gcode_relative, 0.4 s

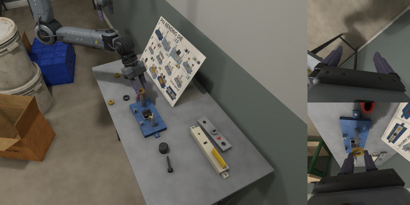R 424 -461 146, 32 -38 -87, 76 65 0, 33. L 150 220 153, 0 0 -100, 48 88 0, 94. Base. Camera 496 -1112 818, -2 65 -76, 100 2 -1

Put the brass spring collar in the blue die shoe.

T1 G91 G1 X0.2 Y0.1 Z-18.2 A0.0 B0.0 C0.0 S26.6
